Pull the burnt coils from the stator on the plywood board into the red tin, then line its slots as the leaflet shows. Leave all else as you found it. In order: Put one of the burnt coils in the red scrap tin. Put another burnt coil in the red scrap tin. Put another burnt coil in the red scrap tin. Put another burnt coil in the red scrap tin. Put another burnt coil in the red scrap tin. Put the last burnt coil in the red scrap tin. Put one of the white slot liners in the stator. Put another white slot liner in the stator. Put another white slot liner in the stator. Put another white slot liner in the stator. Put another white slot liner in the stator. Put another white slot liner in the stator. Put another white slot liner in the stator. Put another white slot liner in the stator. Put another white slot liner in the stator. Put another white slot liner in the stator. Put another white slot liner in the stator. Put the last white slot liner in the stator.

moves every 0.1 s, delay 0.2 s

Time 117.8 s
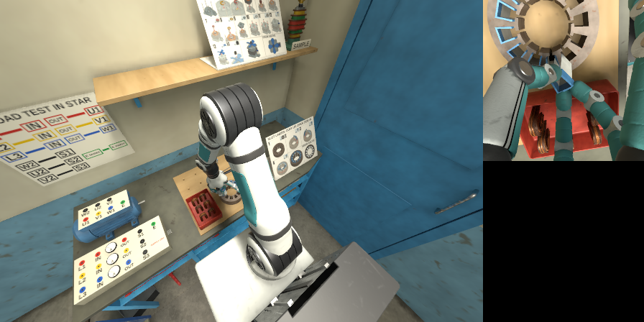C548 R476691368520598504458512410015t500483646i590471645m509513646r492512647l411471645e495544322

R501499500500500500500t500508496m501495498r500493497
hold
R502500500
R502504500502500501500r500493497
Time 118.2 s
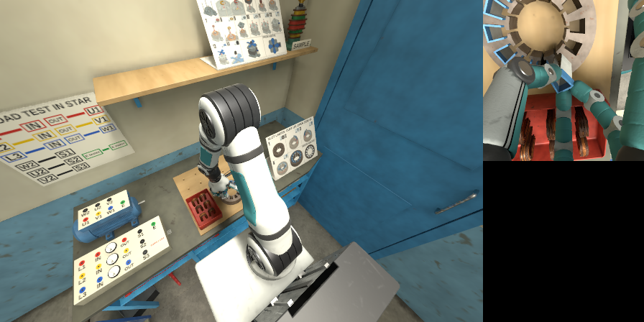C548 R477694366520598504462512408016t500483646i589471645m510513646r492512646l411471645e495544322

R502506500503500503500
R500505498
R498502498
R499502499500499503500
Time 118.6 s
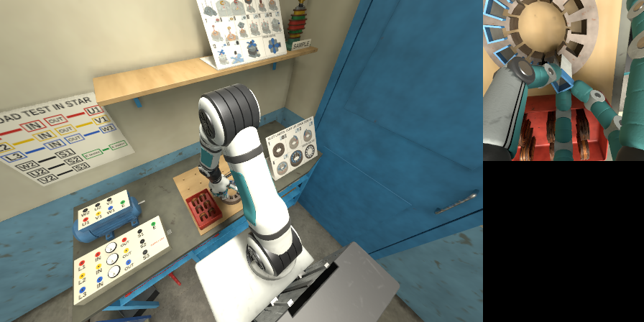C548 R477695366518598507461513409016t500483647i589471646m510513646r491512647l411471645e495545322

R503503500499500505500
R508505501498500509500
R509506502497500512500
R508508501497500512500
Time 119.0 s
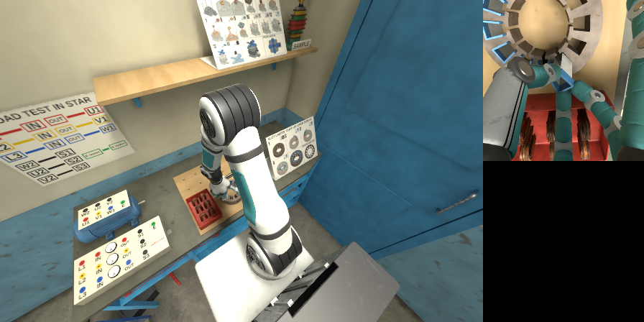C548 R477697366513599506461511408016t500483647i589471646m510513646r491512647l411471645e496545324

R506510501498500509500
R504511501
R502511500
R501509499
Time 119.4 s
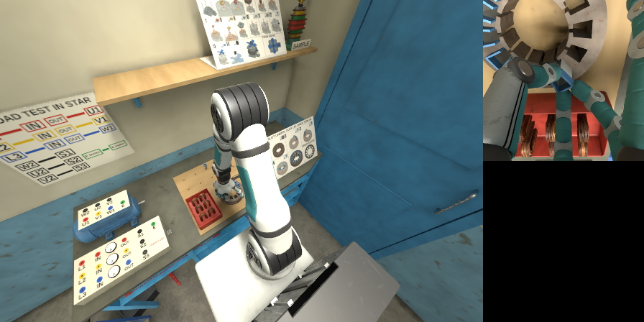C548 R479701367498600502460502408016t500483647i589471646m510513646r491512647l411471645e499546328

R501506499t500509495r499493497
R501503499
hold
hold
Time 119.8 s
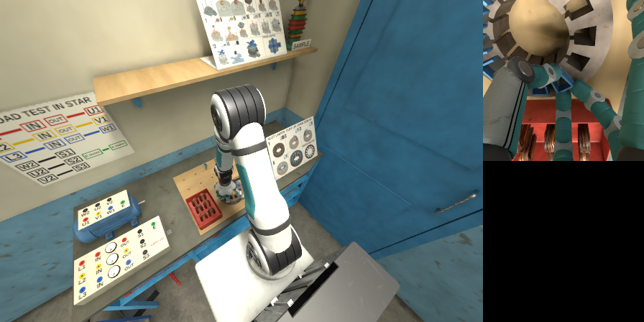C548 R479705367498600502460501408016t500483647i589471646m510513646r491512646l411471645e499548330

R501499500t500505498m500497499r500496499
Rt500500501m500500501r500500501
Rt500499500m500501500r500501500
Rm501501500r499501500
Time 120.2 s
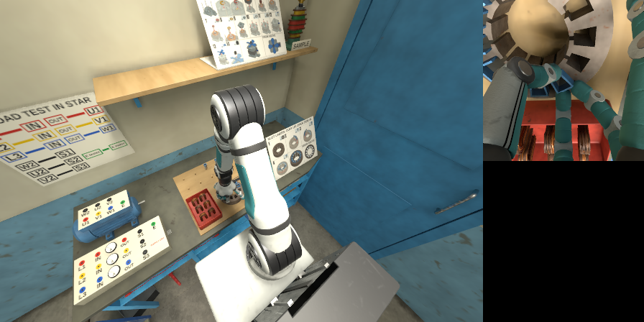C548 R479705367498600502460501408016t500482647i589471646m510513646r491512646l411471645e498548330

Rt500500499
R501498499t500499499m502501500r498501500
R501492499t500495499i502500499m504505500r496505500l498500499
R500484501500502501500t500492499i512496493m505507500r494508500l488496493
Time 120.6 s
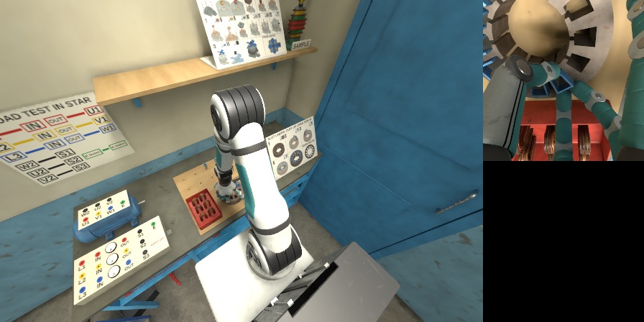C548 R479705367498600502460502408020t500480647i589471646m511514646r491513647l411471645e498548330

R495477510500510500500i515495491m504506500r495507500l484495490
R488474521500521500500t500498500i515495491l484495489
R480482531499531500500i512496491l488496491
R475493538499539500500i510497492l491497493
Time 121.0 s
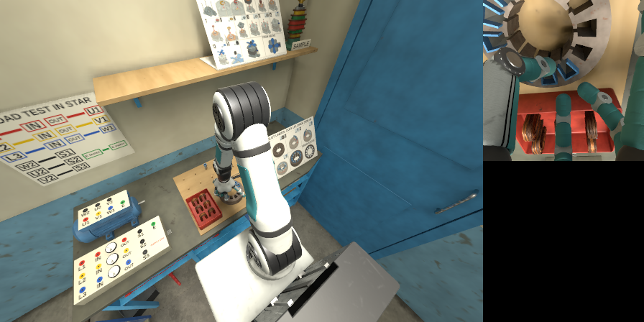C548 R477697370499600503451502413035t500473646i600467639m515520646r486520646l400467639e500545327

R473499542499542500500i507498494l494498495
R473499542500543500500l496499497
R474499541500543500500
R474499541500543501500i501500499
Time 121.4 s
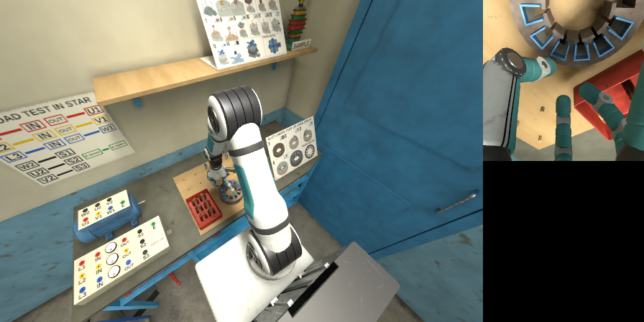C548 R465694388501600502408501460036t500474646i612464630m515521646r485521647l388464630e495551332

R474499542500543501500
R474499542500543501500
R473499542500543501500
R473500541500543501500i502499498
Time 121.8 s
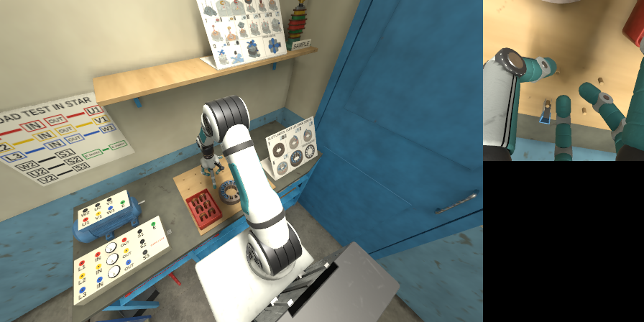C548 R454694406501600500403501523036t500474646i611464631m515521646r485521647l387464629e490561341

R474502540500542501500
R477504537500539501500
R484511526501527501500
R492516513501515501500
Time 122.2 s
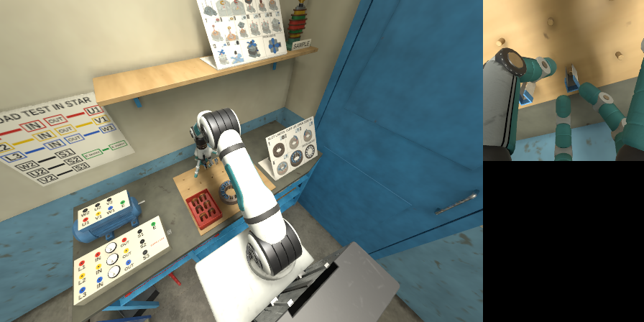C548 R444695422501600499429501570036t500474646i612464630m515521646r485521647l387464629e486572348

R498511504
hold
hold
hold
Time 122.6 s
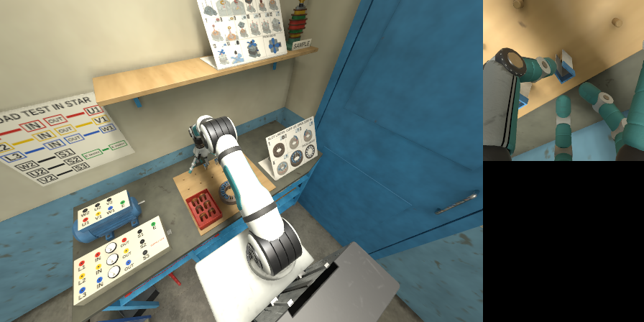C548 R440700427500600500445500583036t500474646i613463629m515521646r485521647l387464629e483582353

R500510500m499499500r501499500
R500519500t500504500m498497500r503496500
R500515500500499500500
Rm497497500r503496500
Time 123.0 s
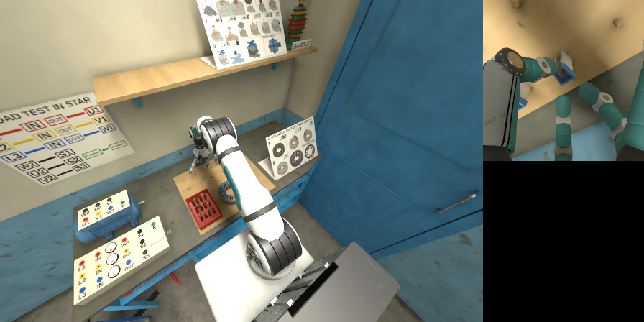C548 R440703427500600500444500583035t500475646i613463629m515521646r485521647l387464629e483583353

R501498499t500504501m497497501r503496500
Rt500504501m497497501r503496500
Rt500504500m497496500r503496500
Rt500506500m497495500r503496500
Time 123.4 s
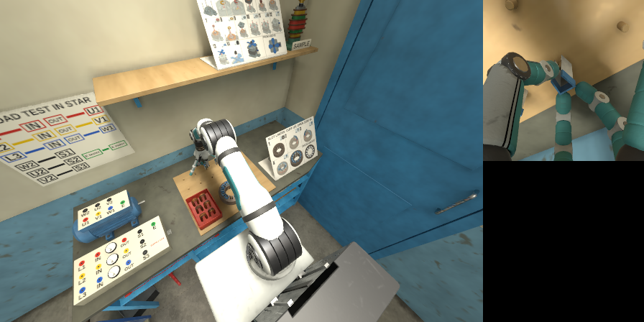C548 R440706427500600500444500583024t500480647i613463629m512517647r489515647l387464629e482586354

Rt500502500m497495500r503495500
Rt500502499m499498499r502498499
R501498499t500506496i498501502m497495496r503495496l501500501
R501491500t500511493i495502505m495493494r505493494l505501504
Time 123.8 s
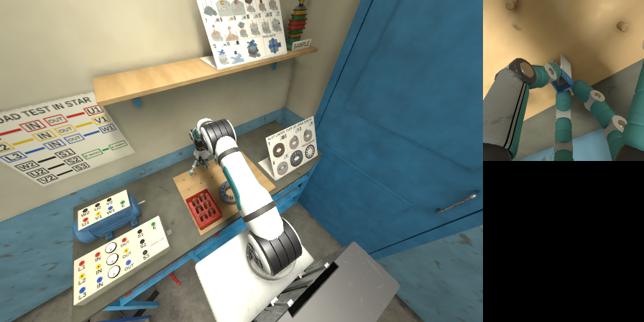C548 R440705427500600500444500583019t500482648i613463629m510514648r490513648l387464629e482585354

R502481499500501500500t500512493i493502506m494492494r505492494l508502506
R505468496501506500500i493502506m495493495
R509462490501513499500t500508496i494502505m497494497r503494497l506502505
R517469483502526499500t500507496i494502505m499495497r502494497l506502504
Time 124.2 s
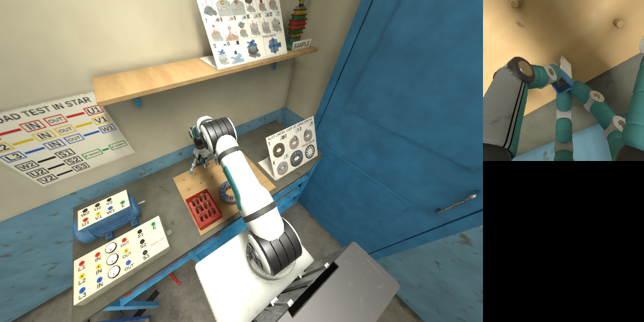C548 R440698426500600500447500585015t500483646i607465634m508513646r492512646l394466635e483580352

R524484475502537498500i494502505m499494498l506502504
R527493472502542497500t500509495i496501503m498493497r503493496l506502504
R526497472502543497500t500510495r503492496l507502504
R526499472501543497500m497493496l507502504
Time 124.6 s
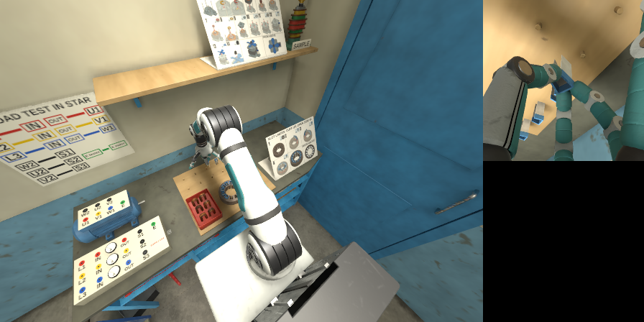C548 R448690419503600503484498599016t500483646i601467639m509513646r492512646l400467639e487569346

R527500472501543496500l507502504
R527500473500543496500l506502503
R527499473499543496500
R527499473499543497500
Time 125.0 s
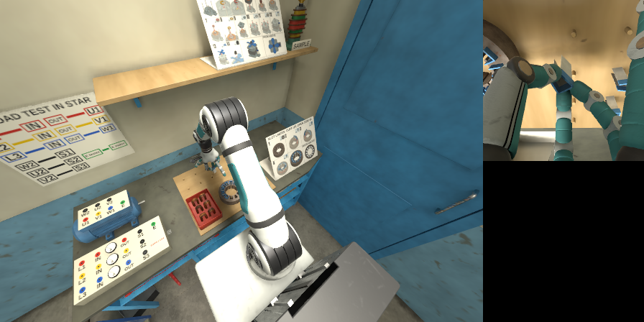C548 R460690406510600500553494585015t500483646i600467640m509513646r492512646l408470644e491559340

R527499473499543497500
R528499473498543497500
R528499473497543497500
R527500472497543497500
